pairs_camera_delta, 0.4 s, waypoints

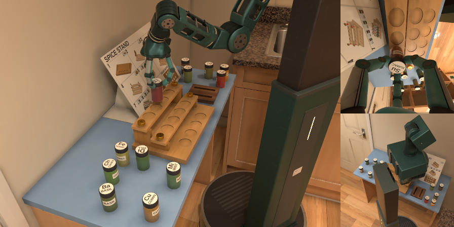R -47 -110 1006, 1 89 46, 57 38 -73, 37, tips 0 -27 152, 22 13 152, -24 14 152. Base. Camera 680, -3 -82 -57

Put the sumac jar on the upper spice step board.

position x=-4 y=+16 z=-11 rotation rx=-0.2 ry=-1.4 rz=-0.9 grip=-15 thumb thumb_x=+0 thumb_y=+10 thumb_z=-4 index index_x=-15 index_y=-8 index_z=-6 middle middle_x=+13 middle_y=-7 middle_z=-5 | base forward=+0 left=+0 turn_left=+0.0
